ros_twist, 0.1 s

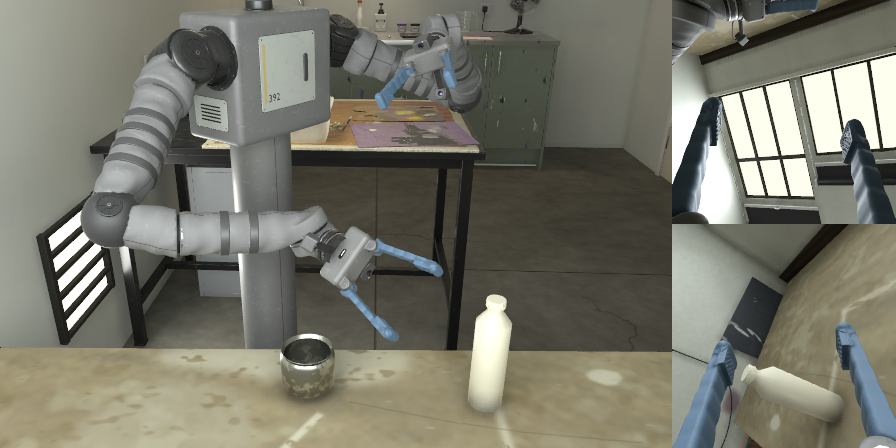R 632 -315 205, 98 -18 -13, -22 -65 -73, 105. L 464 -53 465, 31 -91 -29, 91 19 37, 124. Camera 1038 -1008 681, -57 72 -40, 78 62 0

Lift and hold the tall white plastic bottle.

right_twist: {linear: {x: 0.023, y: 0.083, z: -0.077}, angular: {x: -0.88, y: 0.11, z: 0.57}}
right_gripper: {position: 0.105}
left_twist: {linear: {x: 0.020, y: -0.042, z: -0.035}, angular: {x: 0.28, y: -0.40, z: -0.22}}
left_gripper: {position: 0.124}
